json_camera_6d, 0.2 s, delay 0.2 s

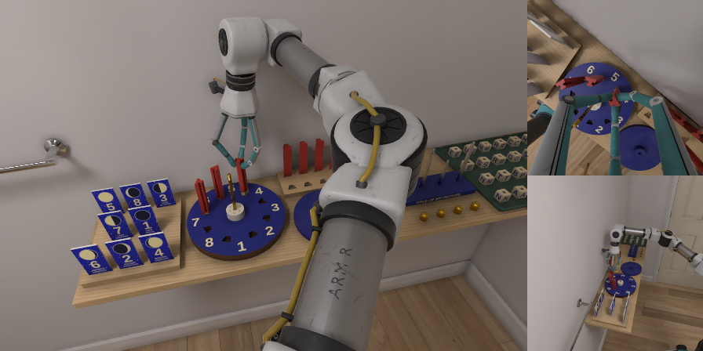R -60 -33 777, -6 75 66, 94 -18 30, 9, tips 0 -11 198, 8 4 199, -11 6 199. Base. Camera 592, -7 -77 -64
{"arm": {"position": [-0.060, -0.033, 0.777], "rotation": [-0.340, -0.635, 0.693, 0.938, -0.179, 0.296], "gripper": 0.009, "thumb": [0.000, -0.011, 0.198], "index": [0.008, 0.004, 0.199], "middle": [-0.011, 0.006, 0.199]}, "base": [0.000, 0.000, 0.000]}

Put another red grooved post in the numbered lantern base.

{"arm": {"position": [-0.059, -0.025, 0.783], "rotation": [-0.340, -0.635, 0.693, 0.938, -0.179, 0.296], "gripper": 0.014, "thumb": [-0.001, 0.007, 0.192], "index": [-0.015, -0.008, 0.187], "middle": [0.013, -0.009, 0.187]}, "base": [0.000, 0.000, 0.000]}
